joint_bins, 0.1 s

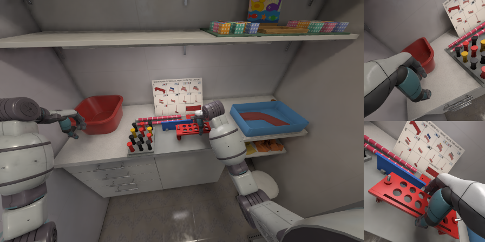R joints 28 15 -10 112 11 -93 15, 671 -203 977, -1 0 -100, 100 -1 -1, 84, tips 22 6 153, 30 110 155, 5 110 155. L joints 29 29 15 113 33 -102 -2, 616 459 1091, -1 0 -100, -100 1 1, 43, tips 21 -26 153, 30 -89 155, 6 -90 154. Torso joints 564. Base. Head -8 42. Camera 116 -11 1551, 73 -10 -67, -14 -99 0

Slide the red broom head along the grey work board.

127 124 122 131 122 125 132 147 128 128 128 128 128 128 128 128 128 128 128 128 128 128 128 128 92 128 128 128 128 128 128 128 128 128 128 128 128 128 128 128
